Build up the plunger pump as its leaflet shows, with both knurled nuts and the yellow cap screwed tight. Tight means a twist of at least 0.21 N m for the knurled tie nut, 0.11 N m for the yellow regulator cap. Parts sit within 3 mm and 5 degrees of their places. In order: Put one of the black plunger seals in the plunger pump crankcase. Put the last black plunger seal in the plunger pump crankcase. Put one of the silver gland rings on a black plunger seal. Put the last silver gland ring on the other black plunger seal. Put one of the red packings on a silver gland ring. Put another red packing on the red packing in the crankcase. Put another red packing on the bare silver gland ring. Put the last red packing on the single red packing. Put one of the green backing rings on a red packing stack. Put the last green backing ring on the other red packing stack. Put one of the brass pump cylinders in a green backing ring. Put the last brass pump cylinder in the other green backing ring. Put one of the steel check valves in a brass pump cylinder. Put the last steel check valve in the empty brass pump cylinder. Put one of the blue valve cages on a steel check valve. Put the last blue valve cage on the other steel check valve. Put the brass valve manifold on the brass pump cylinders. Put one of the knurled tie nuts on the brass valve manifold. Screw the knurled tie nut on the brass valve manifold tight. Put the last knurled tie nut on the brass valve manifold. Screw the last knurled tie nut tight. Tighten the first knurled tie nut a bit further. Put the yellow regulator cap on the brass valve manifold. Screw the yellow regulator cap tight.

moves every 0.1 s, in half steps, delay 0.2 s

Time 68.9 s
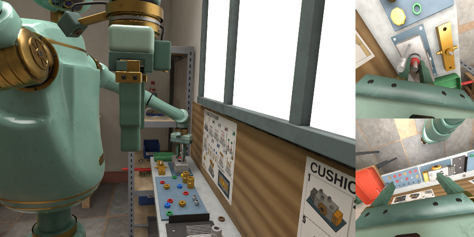C509 R483516331499600501490499600110e420434308 L504601562499600501410499543023e441513552

hold
hold
hold
L498488501
L498468501
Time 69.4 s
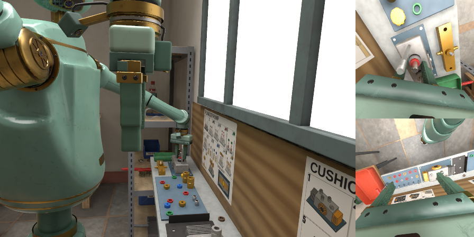C509 R484517331499600501490499600110e420434308 L504602562499600501410499543035e441513552

L499442498
L496416493
L491400487
L488398482499502503500
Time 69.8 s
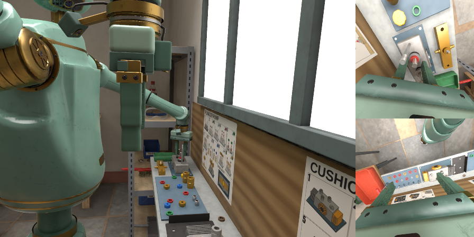C509 R484516331499600501490499600110e420434308 L504595562499600501410499543035e439510554

L485400472
L481404465
L474412452500502500500
L469422439
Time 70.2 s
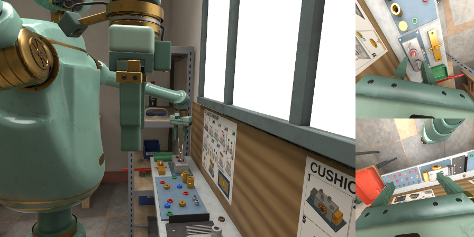C509 R483516331499600501490499600110e420434308 L502573558499600501410499544035e432501558

L463448427499502503500
L459484415499502503500
L459522415499504503500
L463554422
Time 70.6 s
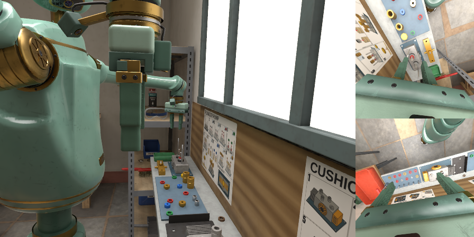C509 R483516331499600501490499600110e420434308 L496557545499600501411499545035e426495560

L468576433496502502500
L473586446
L478592455498502501500e517526493
L484594461e522530490
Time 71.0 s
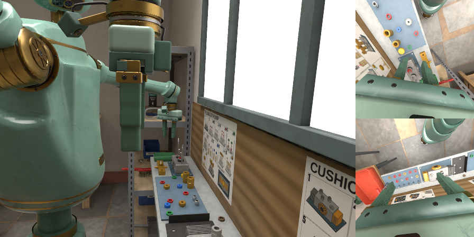C509 R483516331499600501490499600110e420434308 L488567528498600501411498546035e426498560

L487596468499502498500e523536488
L488600474
L491598482499502498500
L493594488
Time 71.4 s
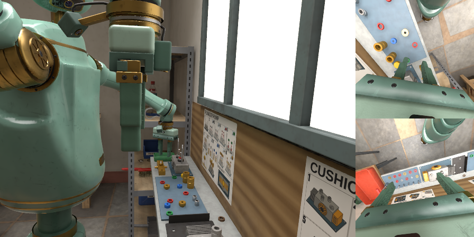C509 R483517331499600501490499600110e420434308 L484588520498600501412498548035e431505558

L498580492
L499556498
L500530500
L500512500
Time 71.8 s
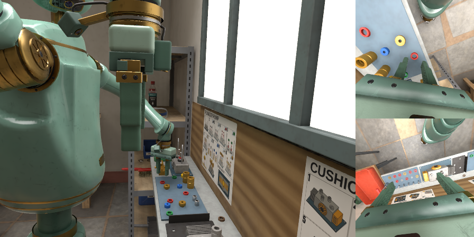C509 R483516331499600501490499600110e420435308 L482608517498600500413498548035e435515554

hold
hold
hold
hold
L500508500
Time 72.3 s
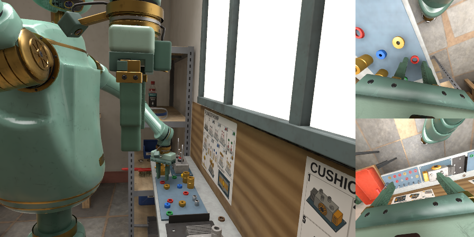C509 R483516331499600501490499600110e420435308 L482613517499600500413499549035e436517553

L500518500
L499520498
L499518498
L498510501
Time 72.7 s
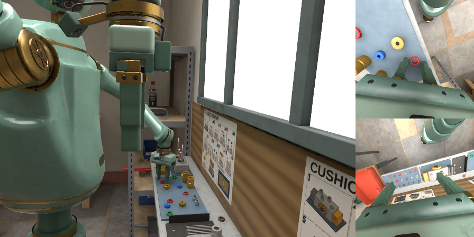C509 R483516331499600501490499600110e420435308 L482615517499600501413499548035e436518552

hold
hold
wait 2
L500500500500500500481
hold
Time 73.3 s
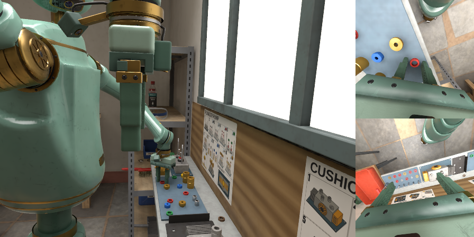C509 R483516331499600501490499600110e420435308 L482617517499600501413499549035e436519551

hold
L500500500500500500497
L501490502
L502476504
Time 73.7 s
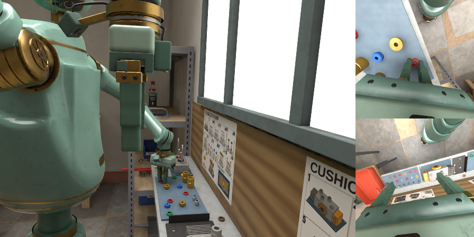C509 R483516331499600501490499600110e420435308 L482617517499600501413499549018e436519551

L504458516
L508442536500502500500
L512430552500504500500
L513426561500506500500
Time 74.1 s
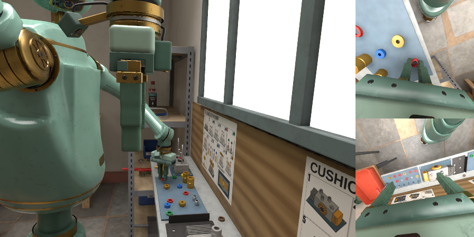C509 R484517331499600501490499600110e420435308 L483612518499600501413499549017e435516553

L513428566501506502500
L515428569501506502500
L518432572500506500500
L522436574500506500500
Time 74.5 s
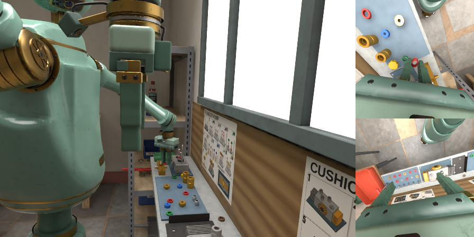C509 R483516331499600501490499600110e420435308 L486596531499600501415499552017e429507558

L527444576500506500500
L536452579500506500500
L547472575500506500500
L557502564
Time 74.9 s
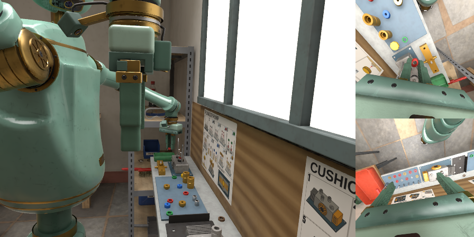C509 R483516331499600501490499600110e420435308 L492581549499600500417499556017e426501560

L552530547503502501500e555516480
L536550524503502501500
L519550510502502499500
L505540502
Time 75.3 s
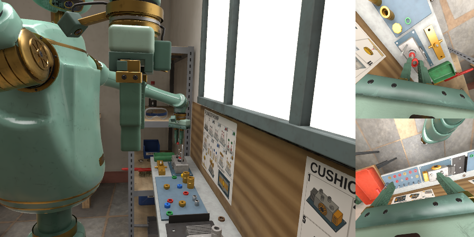C509 R484516331499600501490499600110e420434308 L502583562498600500419498558017e436504556

L500524500
L500510500
hold
hold
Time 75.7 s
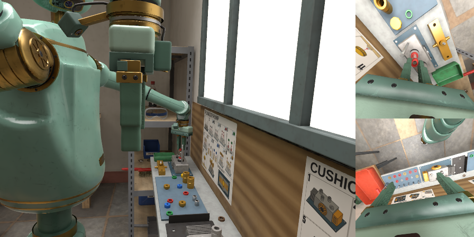C509 R483516331499600501490499599110e420434308 L504590562498600500419498559017e439507554

hold
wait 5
L499502498
L499504498
L499508498
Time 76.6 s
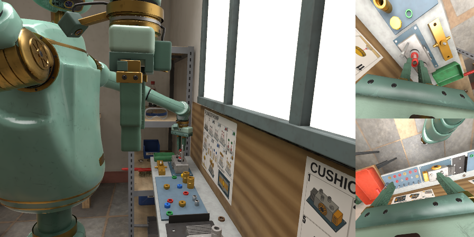C509 R483516331499600501490499600110e420434308 L504591562498600501419498559017e439507554

L500510500
hold
hold
hold
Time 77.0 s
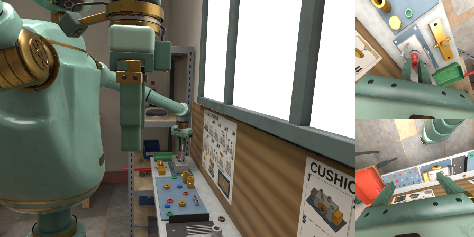C509 R483516331499600501490499600110e420434308 L504592562498600501419498559017e439508554

L499502498500500500505
hold
hold
L502498499
L502500499
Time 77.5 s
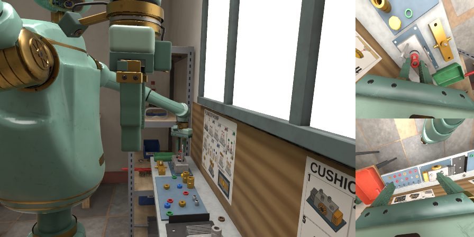C509 R483517331499600501490499600110e420434308 L504593562498600501419498559022e439508554

L500502500
L500508500
L500514500
L500518500
